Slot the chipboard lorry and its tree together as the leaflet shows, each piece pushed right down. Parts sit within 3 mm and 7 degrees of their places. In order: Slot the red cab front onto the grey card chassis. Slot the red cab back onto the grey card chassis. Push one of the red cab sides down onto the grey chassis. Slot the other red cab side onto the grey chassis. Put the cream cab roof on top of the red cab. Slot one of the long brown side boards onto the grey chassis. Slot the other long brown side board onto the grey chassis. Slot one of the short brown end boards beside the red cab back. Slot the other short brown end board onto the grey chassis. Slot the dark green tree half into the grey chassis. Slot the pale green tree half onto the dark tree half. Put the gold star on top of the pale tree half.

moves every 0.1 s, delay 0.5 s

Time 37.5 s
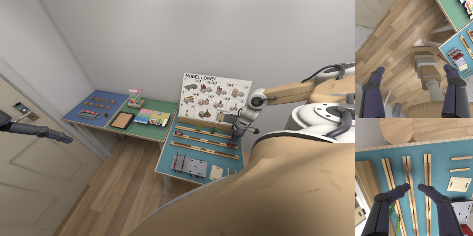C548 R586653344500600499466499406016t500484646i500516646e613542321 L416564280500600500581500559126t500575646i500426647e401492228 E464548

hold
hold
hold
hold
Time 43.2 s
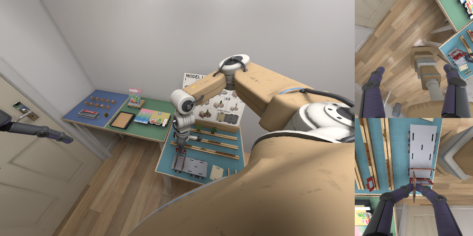C548 R508642323499600497476497403000t500493645i500508646e551548345 L417564280500600500581500559126t500575646i500426647e403491227 E464548

hold
R501498499
hold
hold
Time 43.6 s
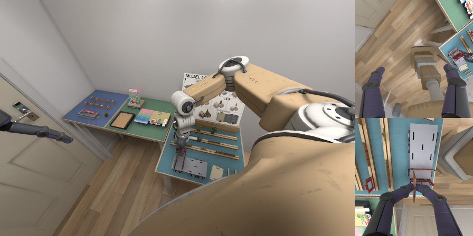C548 R508643323499600497476497403000t500493645i500508646e551548345 L417564280500600500581500559126t500575646i500426647e402491227 E464548

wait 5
R501499500499500500500
R502500501
R503500501498500501500
R503501500
R502502500500500502500
R502503499501500503500
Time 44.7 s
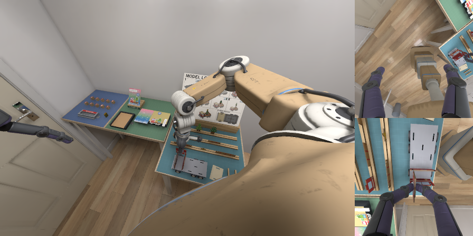C548 R508643324499600497476497403000t500493645i500508646e552548345 L417564280500600500581500559126t500575646i500426647e402491227 E464548

R503503498501500503500
R503503497501500503500
R502503498501500503500
R502503498501500504500
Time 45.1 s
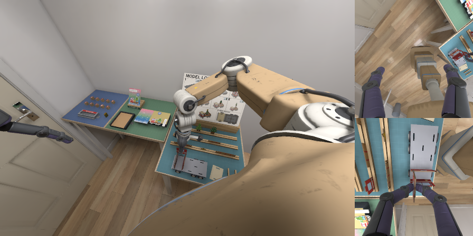C548 R509643324498600495476495403000t500493645i500508646e554549345 L417564280500600500581500559126t500575646i500426647e402491227 E464548

R503503498501500504500
R503503498501500503500
R503503498501500503500
R502503498500500503500
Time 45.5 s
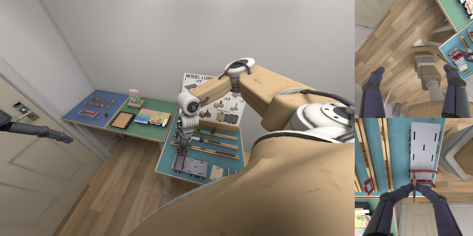C548 R510645324494600496477495403000t500493645i500508646e557550345 L417564280500600500581500559126t500575646i500426647e402491227 E464548

R502504498500500503500
R502503499501500503500
R502503498501500504500
R502503498501500503500
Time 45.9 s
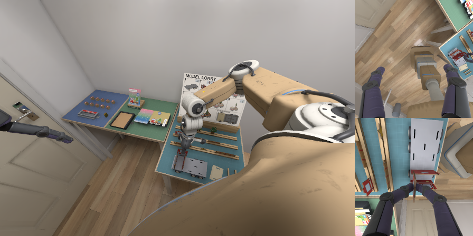C548 R511647324489599497477495403000t500493645i500508646e563552345 L417564280500600500581500559126t500575646i500426647e402491227 E464548

R501503498
R500502498
R499501498
R498501499
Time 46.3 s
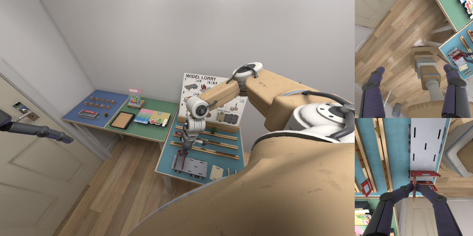C548 R511649324485599498477494403000t500493645i500508646e566553344 L417564280500600500581500559126t500575646i500426647e402491227 E464548

R497500500
R496500500499500498500
R494501500498500493500
R494502500498500490500
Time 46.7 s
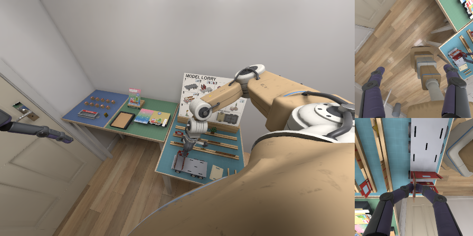C548 R512651324482598499477495403000t500493645i500508646e568555343 L417564280500600500581500559126t500575646i500426647e402491228 E464548

R494502500498500490500
R500498498501500501500
R503498498
hold
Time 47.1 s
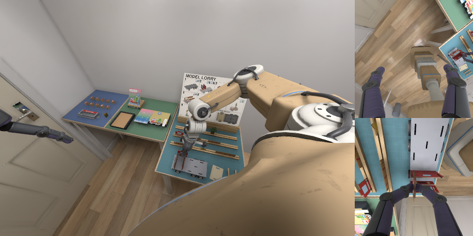C548 R511651324483599498477494403000t500494645i500508646e566555344 L417564280500600500581500559126t500575646i500426647e402491228 E464548

hold
hold
hold
hold
